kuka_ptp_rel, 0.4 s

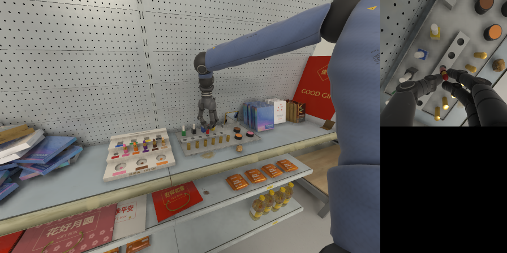R joints 139 36 -138 102 -73 34 -67, 752 -340 92, -4 -6 -100, -86 -51 7, 1, tips 0 -13 175, 15 16 178, -15 7 175. Torso joints 527. Base. Head -18 28. Camera 142 -34 450, 84 -27 -47, -31 -95 0

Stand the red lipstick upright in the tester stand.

PTP_REL {A1 0.29, A2 -0.09, A3 0.03, A4 -0.25, A5 -0.33, A6 0.35, A7 -0.33}
GRIP(0.0)
